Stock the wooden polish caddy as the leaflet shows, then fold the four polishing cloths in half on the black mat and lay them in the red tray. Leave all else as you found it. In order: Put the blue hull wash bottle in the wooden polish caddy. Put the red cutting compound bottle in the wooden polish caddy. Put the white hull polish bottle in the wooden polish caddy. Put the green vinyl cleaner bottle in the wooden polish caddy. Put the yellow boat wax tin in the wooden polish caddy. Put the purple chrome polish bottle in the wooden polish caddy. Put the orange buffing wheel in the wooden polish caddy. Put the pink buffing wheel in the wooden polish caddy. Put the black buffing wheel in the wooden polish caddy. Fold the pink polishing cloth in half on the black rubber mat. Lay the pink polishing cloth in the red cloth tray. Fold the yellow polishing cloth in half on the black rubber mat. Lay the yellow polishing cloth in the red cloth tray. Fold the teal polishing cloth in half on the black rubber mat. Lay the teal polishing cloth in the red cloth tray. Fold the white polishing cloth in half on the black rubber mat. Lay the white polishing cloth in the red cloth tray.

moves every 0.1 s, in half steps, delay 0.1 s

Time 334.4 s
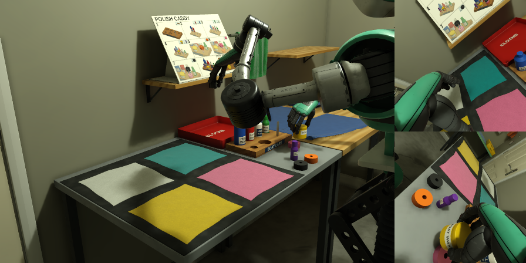C518 R603620617484597519424500435049t516513625i521577625m504577625r487571622l472572609e701557596 L527561557500600500575500434096t515512623i521394624m504394625r488393622l472396602e529556469

R432496508502486501500
R435498512500490500500e430526512
R439502517500494500500
R441502521502496501500
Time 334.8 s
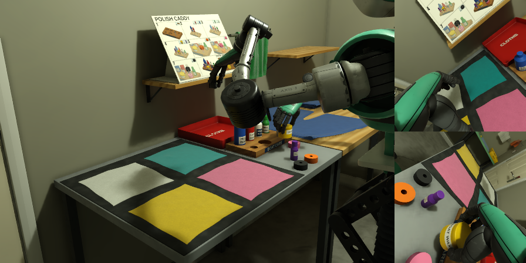C518 R590620619482597517430500429049t516513625i521577625m504577625r487571622l472572609e689562598 L527561557500600500575500434096t515512623i521394624m504394625r488393622l472396602e529555469

R446506521
R449504523
R454506522
R464510518
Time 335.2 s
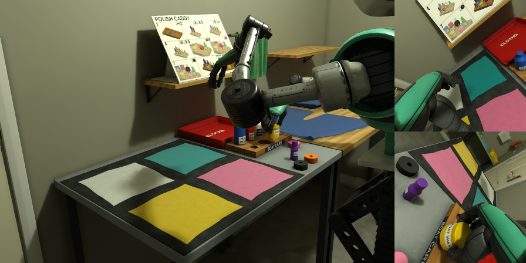C518 R577622624481597517431500427049t516513625i521577625m504577625r487571622l472572609e672566599 L527561557500600500575500434096t515512623i521394624m504394625r488393622l472396602e529555469

R476514513t499519497
R487516506
R496516502
R500516500
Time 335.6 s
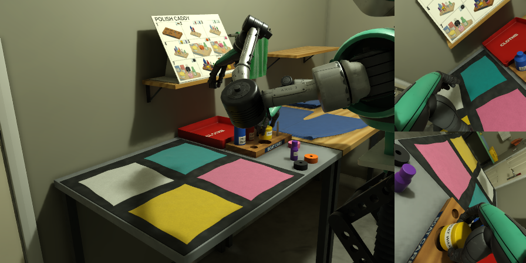C518 R572625626481597517431500427049t515513625i521577625m504578625r487571622l472572609e667568598 L527561557500600500575500434096t515512623i521394624m504394625r487393622l472396602e529555469

R500514500
R500510500
R500506500
hold
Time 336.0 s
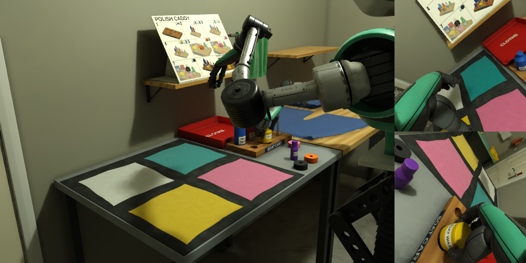C518 R572628627481597518431500427049t515513625i521577625m504578625r487571622l472572609e666569597 L527561557500600500575500434096t515512623i521394624m504394625r488393622l472396602e529555469

hold
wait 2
R500500500
R500502500
R498504499
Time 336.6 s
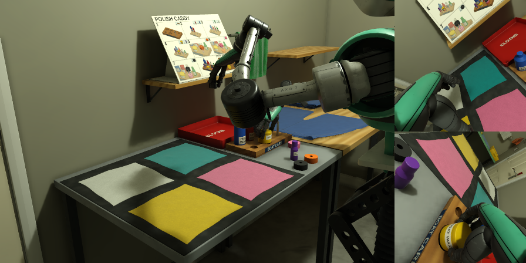C518 R572629627481597518431500427049t515513625i521577625m504578625r487571622l472572609e666569597 L527561557500600500575500434096t515512623i521394624m504394625r488393622l472396602e529555469

R498506499
R500508500
R500508500
R500506500
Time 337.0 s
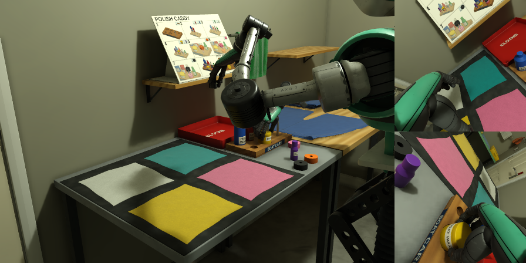C518 R572630627481597518431500427049t515513625i521577625m504578625r487571622l472572609e666570597 L527561557500600500575500434096t515512623i521394624m504394625r487393622l472396602e529555469

hold
R501500498
hold
hold
R502502501
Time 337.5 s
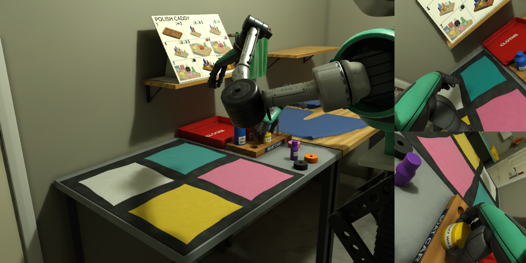C518 R572631627481597518431500427049t515513625i521577625m504578625r487571622l472572609e666570597 L527561557500600500575500434096t515512623i521394624m504394625r488393622l472396602e529555469

R502504501
R500506500
R500508500
R501508498
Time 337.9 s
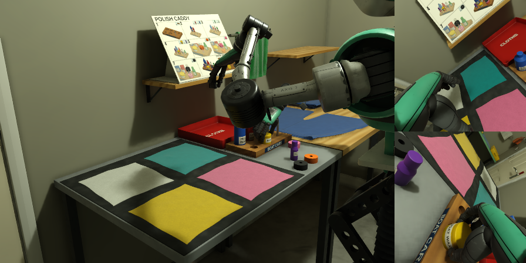C518 R572633627481597518431500427049t515513625i521577625m504578625r487571622l472572609e665571596 L527561557500600500575500434096t515512623i521394624m504394625r488393622l472396602e529555469

R501506498
hold
Rt501519497m500493499r501498499
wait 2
Rt501510499i500495499m500496499r500499500
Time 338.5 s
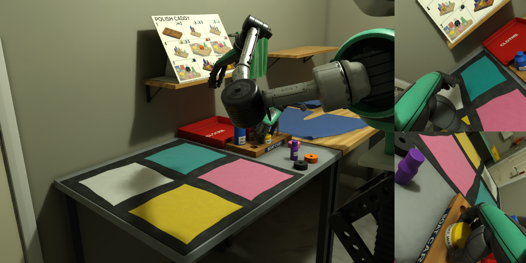C518 R572633627481597518431500427050t515513625i521577625m504578626r487571622l472572609e665571596 L527561557500600500575500434096t515512623i521394624m504394625r487393622l472396602e529555468

Rt499500500i500499500m501500500r499500500
Rt500499500i500501500m500501500r500501500l500501500
Rt500499500i500502500m500502500r500502500l500502500
Rt500499500i500502500m500502500r500503500l500503500
Rt500498500i500503500m500503500r500503500l500504500
R500500500t500493500i500508500m500508500r500512500l500513500
Rt500493500i500509500m500509500r500514500l500516499
Rr500513500
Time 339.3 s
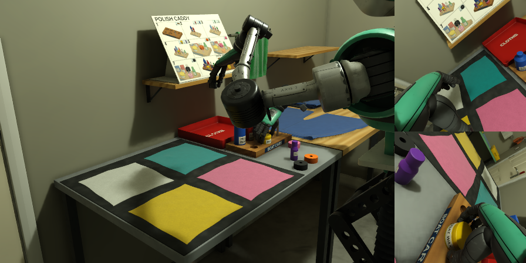C518 R572634627481597518431500427065t515506625i521586625m504587626r487583622l472586610e665571596 L527561557500600500575500434096t515512623i521394624m504394625r488393622l472396602e529555469

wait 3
Rt500501500
hold
hold
R500494500
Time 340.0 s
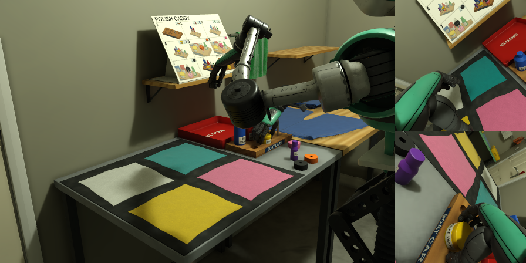C518 R572634627481597518431500427070t515504625i521589625m504589626r487589622l472591608e665571596 L527561557500600500575500434096t515512623i521394624m504394625r488393622l472396602e529555469

R501488498
R501478498
R504472498
R504464498
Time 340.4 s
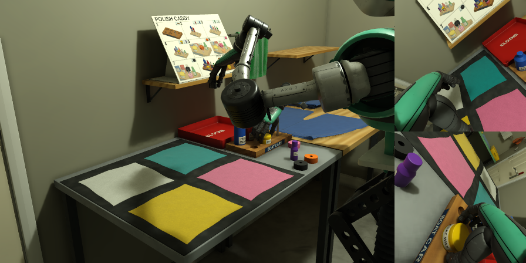C518 R572630626481597518431500427070t515504625i521589625m504589626r487589622l472591608e667570597 L527561557500600500575500434096t515512623i521394624m504394625r487393622l472396602e529555469

R505460496m500499500e514480511
R509458489498500499500t501503500i500497500
R513462482498504499500t500501500i500498500m500498500r500498500l500498501
R520470470498508499500t500502500
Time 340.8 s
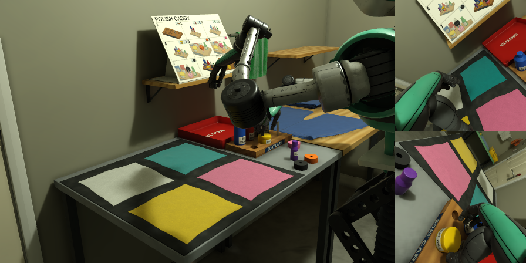C518 R574621624482597518430500428067t515506625i521587625m504588626r487589622l472591609e671566599 L527561557500600500575500434096t515512623i521394624m504394625r487393622l472396602e529555469

R526478460497512498500t500507500i499496500m500497499r500496500l500496501
R534482451497514498500t500503500i500498500m500496500
R537486445497516498500t500504500i500497500m500498500r500495500l500496500
R539488442495516497500t500501500i500498500m500498500r500498500l500500499
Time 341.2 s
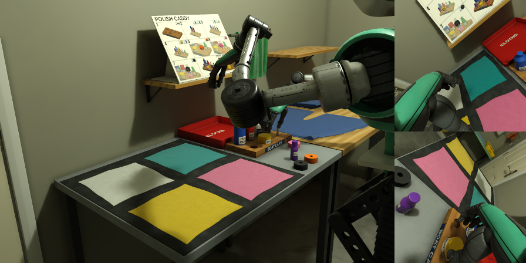C518 R581617614485597518423500436059t515510625i521584625m504585626r487585622l472586610e684563599 L527561557500600500575500434096t515512623i521394624m504394625r488393622l472396602e529555469

R539488442496518495500i500499500r500495500l500496500
R539488442496518495500t500507500i500496500m500497500
R539488442495516497500t500504500i500495500m500495500r500495500l500495500
R537490445497516498500t500504500i500495500m500495500
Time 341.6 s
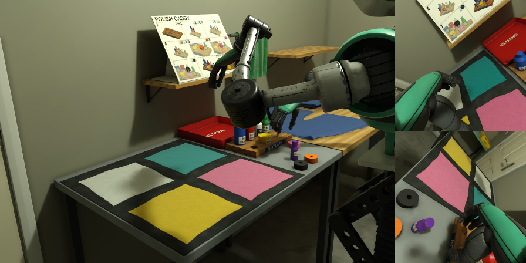C518 R589615602489598517416500446051t515515625i521580625m504582625r487580622l472582610e695558597 L527561557500600500575500434096t515512623i521394624m504394625r487393622l472396602e529555469

R534494451497514498500t500502500i500496500m500495500r500497500l500497500
R527502463497510498500t500503500i500498500m500499500
R518512474497508498500t500509499i500496500m500498500
R509518485t500501500i500499500
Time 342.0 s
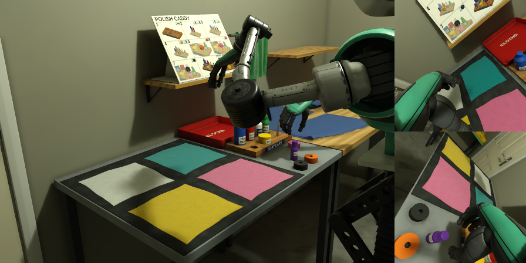C518 R595615593492598516411500454044t515519625i521576625m504578625r487577622l472579609e702554596 L527561557500600500575500434096t515512623i521394624m504394625r487393622l472396602e529555469

R504520493
R501516498500500500500
R500510500i500501500
R500506500
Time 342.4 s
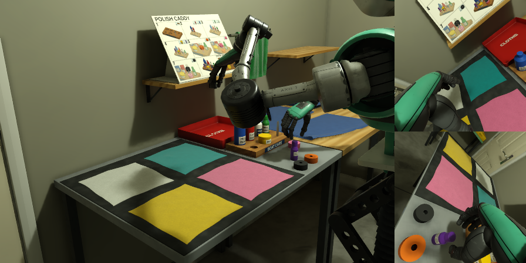C518 R596618592492599515411500454043t515518625i521576625m504577625r487577622l472579610e702555596 L527561557500600500575500434096t515512623i521394624m504394625r488393622l472396602e529555469

hold
hold
hold
R500504500i500499500m500499500r500499500l500499500
R500512500t500502500i500498500m500497500r500498500l500498500
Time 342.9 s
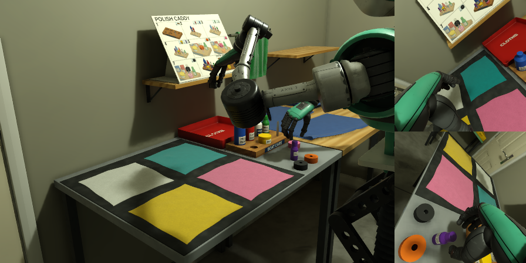C518 R596619592492599515411500454044t515518625i521576625m504577625r487577622l472579610e702555596 L527561557500600500575500434096t515512623i521394624m504394625r487393622l472396602e529555469

R500520500500502500500t500505499m500499500r500498500
R500524500t500503500i500498500m500498500r500498500
R499526502t500503500i500498500r500498500l500498500
R499526502t500506499i500496499m500497499r500497500l500497500
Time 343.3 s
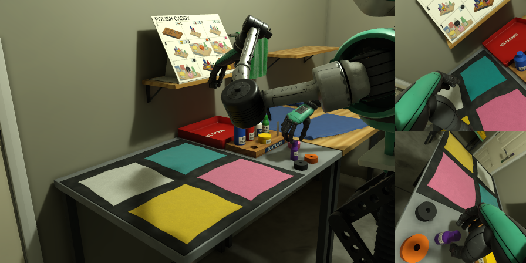C518 R596624592492599515411500455038t515521624i521574625m504574625r487575622l472577609e701557595 L527561557500600500575500434096t515512623i521394624m504394625r487393622l472396602e529555469

R500522500t500501500i500499500m500499500r500498500
R500514500t500499500m500498500
R500506500
hold
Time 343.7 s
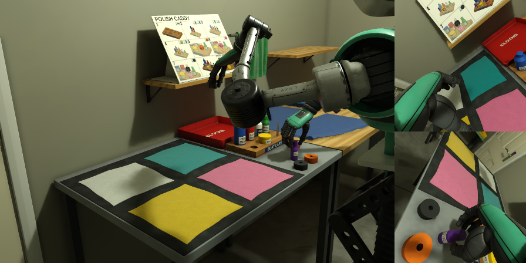C518 R596628593492599515411500455035t515522624i521573625m504572625r487573622l472574609e701559595 L527561557500600500575500434096t515512623i521394624m504394625r488393622l472396602e529555469

R500500500i500499500
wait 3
Rt500505500i500495500m500495500r500495500l500496500
hold
Ri500495500r500495500l501495500
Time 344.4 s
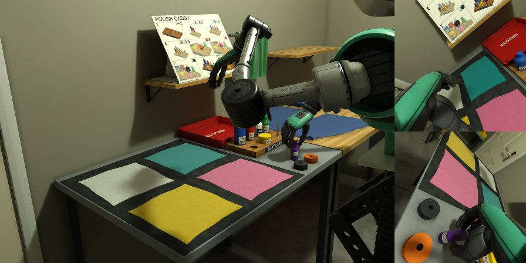C518 R596628593492599515411500455028t515525624i521568625m504568625r487569622l472571610e701559595 L527561557500600500575500434096t515512623i521394624m504394625r488393622l472396602e529555469

Rt500504500i500495500m500495500r500495500l501495500
Rt500504500i500495500r500495500l500495500
Rt500504500i500495500m500495500r500495500l500495500
Rt500504500i500495500m500495500r500494500l500494500
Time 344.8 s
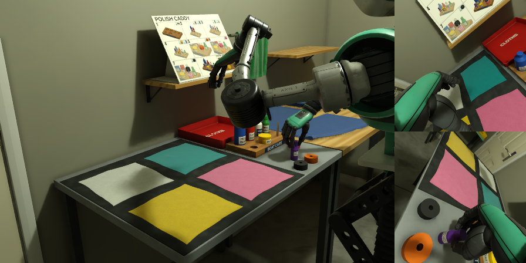C518 R596628593492599515411500455019t515529624i521563626m504563625r487563622l472566610e701559595 L527561557500600500575500434096t515512623i521394624m504394625r487393622l472396602e529555469

Rt500499500i500499500m500495500r500494500l500494500
Rt500506498i500497499m500500499
Rt501513496i500495498m500499499
Rt501514496
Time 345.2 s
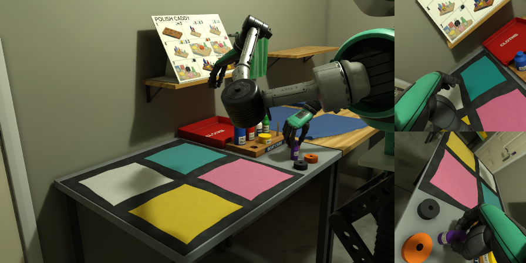C518 R596628593492599515411500455017t515529624i521561625m504562625r487558622l472560610e701559595 L527561557500600500575500434096t515512623i521394624m504394625r487393622l472396602e529555469

Rt501511497i499494498m500497499
Ri499493498m500495498r500499500l500499500
Rt501511497i499492498
hold
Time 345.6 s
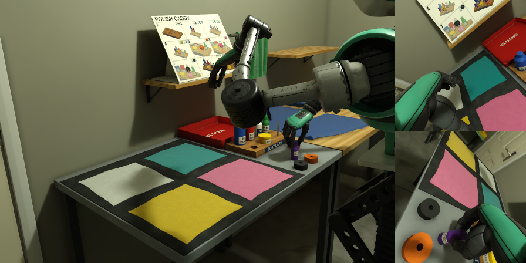C518 R596628593492599515411500455016t515531624i521562625m504562625r487557622l472559610e701559595 L527561557500600500575500434096t515512623i521394624m504394625r487393622l472396602e529555469

Rt501512497
hold
R500496500t501513496i500492497
R500492500
R500484500i500491497
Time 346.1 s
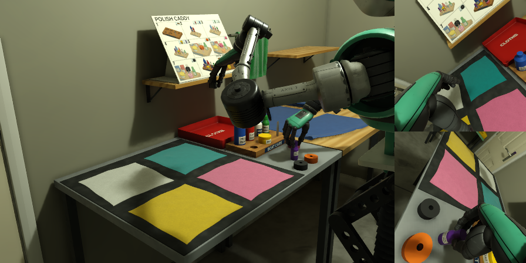C518 R596627593492599515411500455016t515531624i521561625m504562625r487556622l472559610e701559595 L527561557500600500575500434096t515512623i521394624m504394625r488393622l472396602e529555469

R500476500t501513496m500495498e501484505
R500468500t501514496
R499460497
R497458501
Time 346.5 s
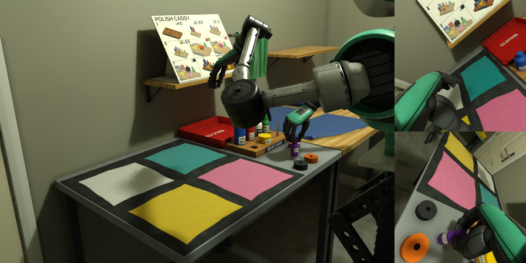C518 R596622593492598515411500455015t515532624i522561625m504562625r487556622l472559610e701555596 L527561557500600500575500434096t515512623i521394624m504394625r487393622l472396602e529555469

R491462504500498500500t501514496i499491497
R480472509500494500500m501494498
R469480517500490500500
R459486522500488500500
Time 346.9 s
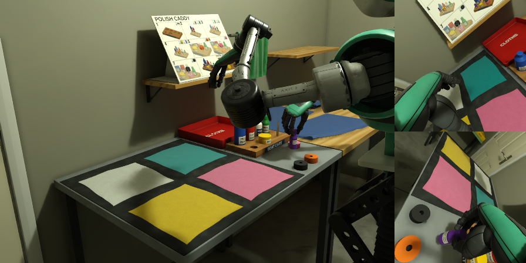C518 R593615594492598515412500452015t515532624i521561625m504562625r487556622l472559610e698556597 L527561557500600500575500434096t515512623i521394624m504394625r487393622l472396602e529555469

R450494526500488500500
R446496528500486500500
R446496528500486500500
R446496528500486500500
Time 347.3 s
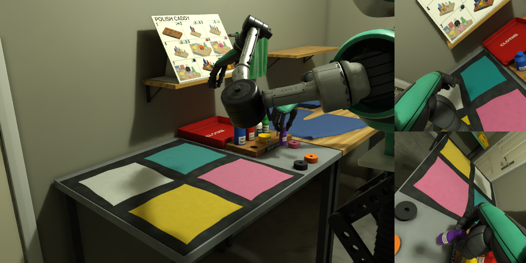C518 R582613600491599514417500444015t515532624i521561625m504563625r487556622l472559610e686562599 L527561557500600500575500434096t515512623i521394624m504394625r488393622l472396602e529555469

R446498528502486501500
R447498527502486501500
R447496527502486501500
R447496527500486500500
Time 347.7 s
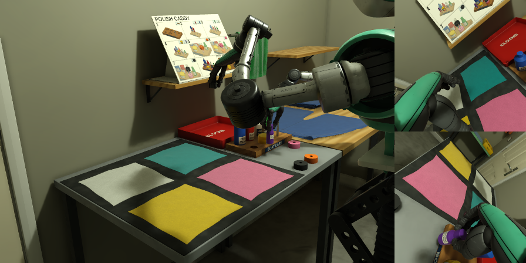C518 R570613606489599513424500435015t515532624i521561625m504563625r487556622l472559610e671565599 L527561557500600500575500434096t515512623i521394624m504394625r488393622l472396602e529555469

R450498526500486500500
R459504522502488501500
R469508517502492501500
R482512510
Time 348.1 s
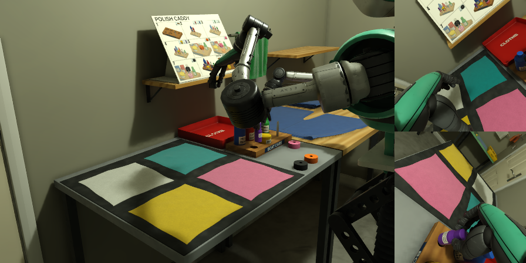C518 R560614611488599512430500428015t515532624i521561625m504563625r487556622l472559610e658566598 L527561557500600500575500434096t515512623i521394624m504394625r488393622l472396602e529555469

R492516505500498500500
R497516501
R500516500
R500514500502500501500
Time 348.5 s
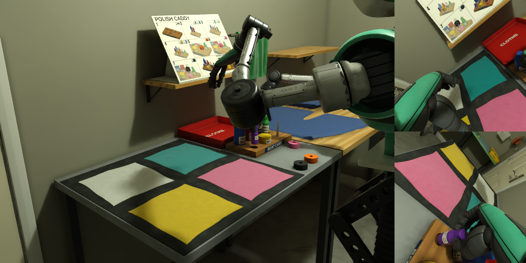C518 R558617612488599512431500427015t515532624i521561625m504563625r487556622l472559610e656567597 L527561557500600500575500434096t515512623i521394624m504394625r487393622l472396602e529555469

R500508500
R501504498
hold
hold
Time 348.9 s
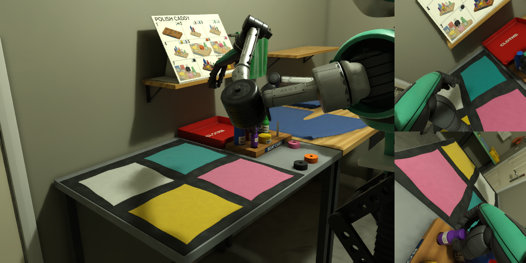C518 R558619612488598512431500427015t515532624i521561625m504563625r487556622l472559610e656568597 L527561557500600500575500434096t515512623i521394624m504394625r487393622l472396602e529555469

R500498500
hold
Rt502515496m500493497
hold
R498500499
R498502499
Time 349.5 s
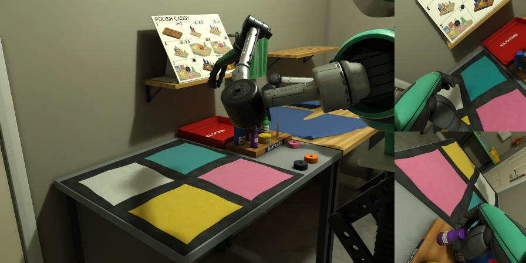C518 R558619612488598512431500427015t516532624i521561625m504562625r487556622l472559610e656568597 L527561557500600500575500434096t515512623i521394624m504394625r487393622l472396602e529555469

R498504499
R499506497e500496500
R501508498e500496500
R502508501
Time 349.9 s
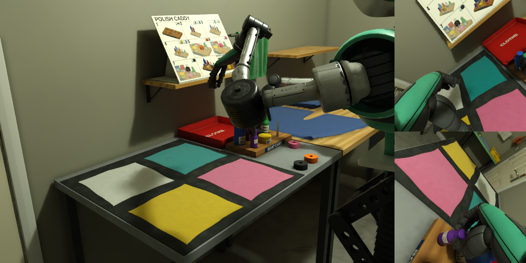C518 R558620612488598512431500427015t516532624i521561625m504562625r487556622l472559610e656567597 L527561557500600500575500434096t515512623i521394624m504394625r488393622l472396602e529555469

R500510500
R500508500
R500504500
hold
